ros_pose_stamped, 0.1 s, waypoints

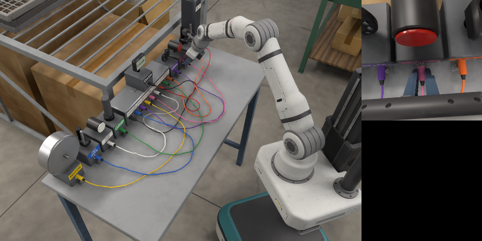R 260 -687 880, 28 -32 -91, -74 -67 1, 13. Base. Camera 711 588 1956, -21 -63 -75, -95 31 0
pose: {position: {x: 0.2601, y: -0.6867, z: 0.8800}, orientation: {x: 0.892, y: -0.397, z: 0.195, w: 0.090}}
gripper: {position: 0.0125}
base: {forward: 0.0000, left: 0.0000, turn_left: 0.000}

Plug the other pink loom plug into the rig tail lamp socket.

pose: {position: {x: 0.2659, y: -0.6929, z: 0.8799}, orientation: {x: 0.890, y: -0.400, z: 0.197, w: 0.092}}
gripper: {position: 0.0004}
base: {forward: 0.0001, left: 0.0000, turn_left: 0.001}
